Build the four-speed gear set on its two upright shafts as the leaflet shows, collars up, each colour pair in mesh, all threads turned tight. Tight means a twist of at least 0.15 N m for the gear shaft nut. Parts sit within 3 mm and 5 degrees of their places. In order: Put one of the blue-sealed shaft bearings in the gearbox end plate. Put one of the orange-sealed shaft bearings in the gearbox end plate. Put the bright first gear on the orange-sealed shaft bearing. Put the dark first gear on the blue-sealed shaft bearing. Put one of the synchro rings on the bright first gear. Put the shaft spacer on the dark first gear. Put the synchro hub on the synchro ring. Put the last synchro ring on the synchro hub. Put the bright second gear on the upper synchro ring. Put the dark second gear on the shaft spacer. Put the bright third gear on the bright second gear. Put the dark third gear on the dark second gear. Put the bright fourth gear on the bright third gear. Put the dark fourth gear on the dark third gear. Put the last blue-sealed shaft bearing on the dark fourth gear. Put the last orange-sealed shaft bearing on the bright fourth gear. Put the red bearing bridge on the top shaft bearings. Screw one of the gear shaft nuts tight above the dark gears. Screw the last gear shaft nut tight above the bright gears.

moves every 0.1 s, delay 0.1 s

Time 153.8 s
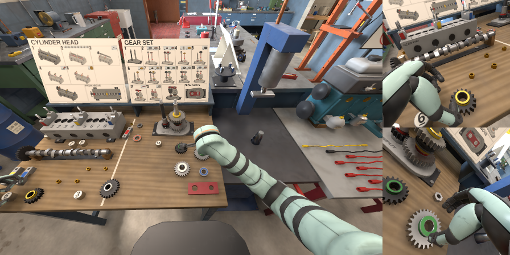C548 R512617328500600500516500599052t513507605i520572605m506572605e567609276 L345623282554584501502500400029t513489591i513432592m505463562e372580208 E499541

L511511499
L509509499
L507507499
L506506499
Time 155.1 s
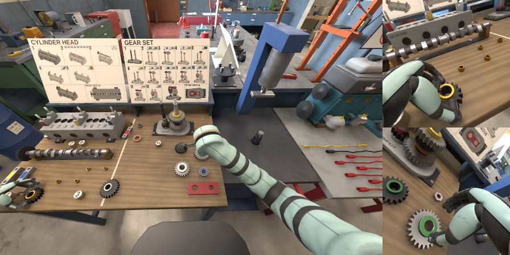C548 R512617328500600500516500599052t513507605i520572605m506572605e567609276 L350631282554584500502499400021t514484591i514437592m505463562e374584206 E499541

Li501505500
Lt500498499i501505500
Lt500496499i501505500
Lt500496500i499500500
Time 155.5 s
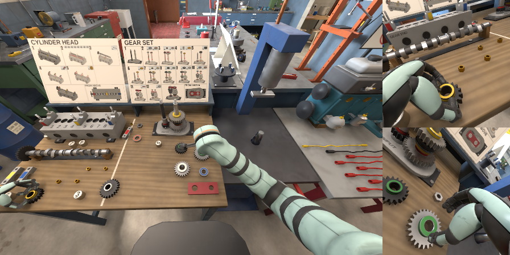C548 R512617328500600500516500599052t513507605i520572605m506572605e567609276 L350631282555584500502499400016t514482591i515443592m505463562e374584206 E499541

Lt500499500i500502499
Lt500494498i501508496m500500498
Lt501489496i503513494m500500497
Lt501487495i502513493
Lt501486495i502514494m500500497
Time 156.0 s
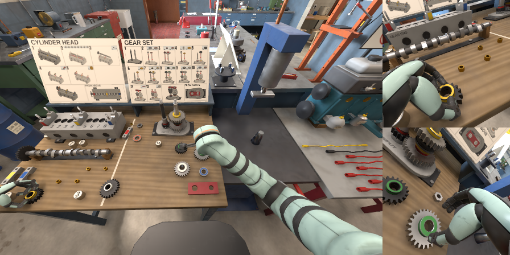C548 R512617328500600500516500599052t513507605i520572605m506572605e567609276 L350631282554584500502499400013t514480590i515444591m505463560e374584206 E499541

hold
Lm500500497
Li503515493
hold
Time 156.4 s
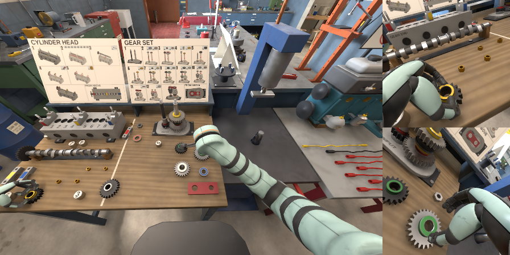C548 R512617328500600500516500599052t513507605i520572605m506572605e567609276 L350631282554584501502500400013t514480591i514444592m505463556e374584206 E499541

Lm500500498
hold
hold
Lm500499498
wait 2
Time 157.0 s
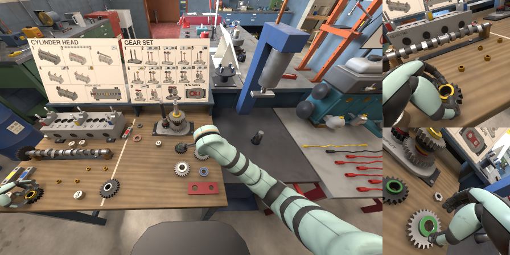C548 R512617328500600500516500599052t513507605i520572605m506572605e567609276 L350631282555584500502499400013t514479591i515444592m505462553e374584206 E499541

L501497499
L501496499
L501494500
L501492500
L503485500
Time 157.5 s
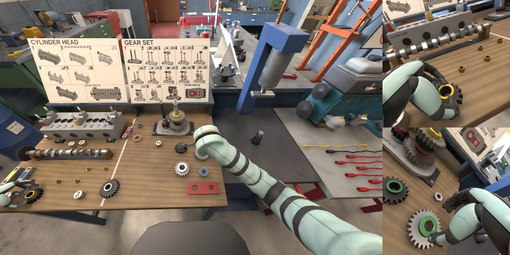C548 R512617328500600500516500599052t513507605i520572605m506572605e567609276 L350630282554584500502499400013t514479591i515444592m505462553e374584206 E499541

L505478502
L512475507
L521475514
L530475521
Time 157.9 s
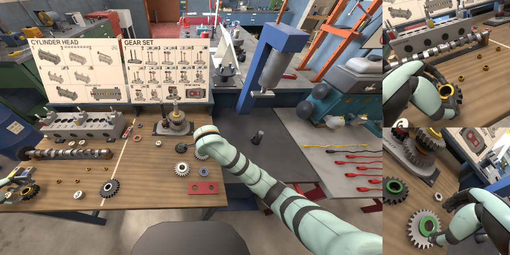C548 R512617328500600500516500599052t513507605i520572605m506572605e567609276 L354621285554584500502499400013t514479591i515444592m505462553e373579203 E499541

L537475526
L540475528
L540474528
L540474528
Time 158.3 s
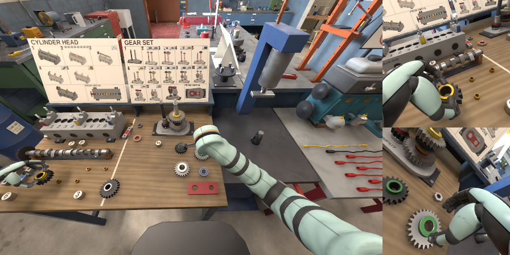C548 R512617328500600500516500599052t513507605i520572605m506572605e567609276 L370611296554584500502499400013t514479591i515444592m505462553e370575205 E499541

L540474529
L540474529
L540473529
L541472529e493487528
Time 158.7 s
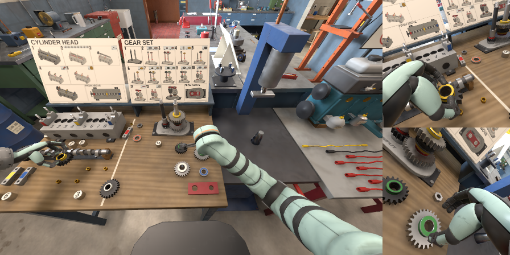C548 R512617328500600500516500599052t513507605i520572605m506572605e567609276 L387601309554584500502499400013t514479591i515444592m505462553e366569215 E499541

L541472528e494485531
L540473528
L540473529
L539472529
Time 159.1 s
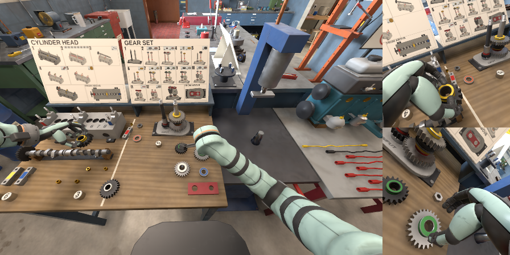C548 R512617328500600500516500599052t513507605i520572605m506572605e567609275 L405590322554584500501499400013t514479591i515444592m505462553e364560230 E499541

L539472528
L540472529e507497544
L540472529e511505547
L541475530
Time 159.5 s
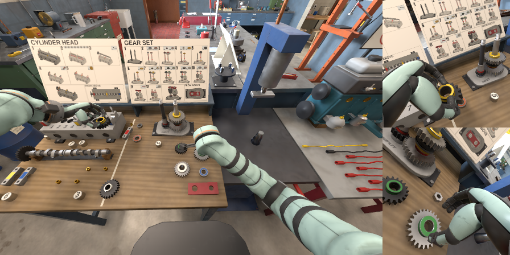C548 R512617328500600500516500599052t513507605i520572605m506572605e567609275 L422579335554584500502499400013t514479591i515444592m505462553e367557249 E499541

L542479531
L544485532
L545491532
L545498531
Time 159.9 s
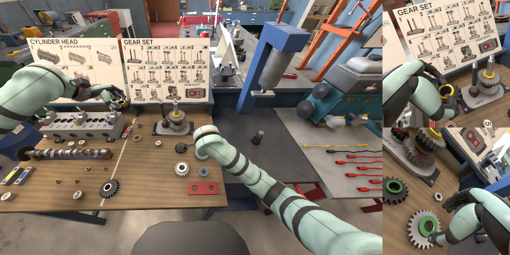C549 R512617327500600500516500599052t513507605i520572605m506572605e566609275 L440573349554584500501499400013t514479591i515444592m505462553e377559270 E499541

L544504531
L541506529502500500500
L537506526
L529505520
